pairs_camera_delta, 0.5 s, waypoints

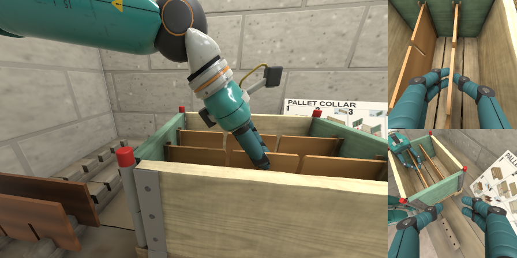R 454 -83 164, -52 55 65, 62 -27 73, 34, tips 0 -26 145, 12 25 147, -12 25 147. L 118 53 231, 59 76 27, -12 41 -91, 1, tips 0 8 145, 12 -10 146, -12 -10 147. Base. Head 3 20. Camera 1077, 0 -94 -34

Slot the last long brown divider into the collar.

R: position x=+0 y=+0 z=+0 grip=+1 thumb thumb_x=+0 thumb_y=-1 thumb_z=+1 index index_x=+0 index_y=+0 index_z=+0 middle middle_x=+0 middle_y=+0 middle_z=+0 | L: position x=+0 y=+1 z=+0 rotation rx=+0.0 ry=+0.0 rz=+0.1 grip=+24 thumb thumb_x=+0 thumb_y=+14 thumb_z=-1 index index_x=+0 index_y=-12 index_z=-1 middle middle_x=+0 middle_y=-12 middle_z=-1 | base forward=+0 left=+0 turn_left=+0.0 | head pan=-0.1 tilt=+0.0
